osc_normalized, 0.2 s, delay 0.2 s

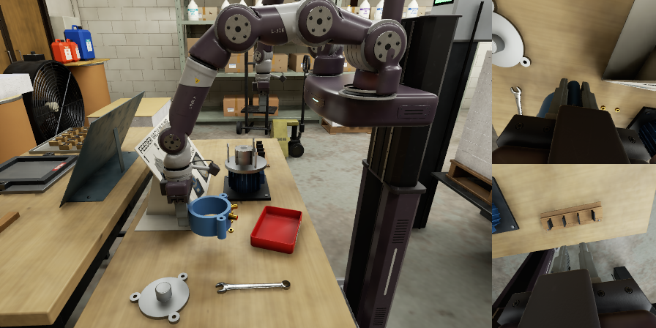R 264 -410 239, 0 0 -100, 1 -100 0, 20. L 518 237 97, -3 0 -100, 0 -100 0, 23. Base. Camera 373 892 534, -2 -92 -40, -100 3 -1

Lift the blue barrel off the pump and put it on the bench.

[0.000, 0.003, 0.001, 0.000, 0.000, 0.000, 0.58, 0.017, 0.048, -0.172, 0.000, 0.000, 0.000, 1.00, 0.000, 0.000, 0.000]
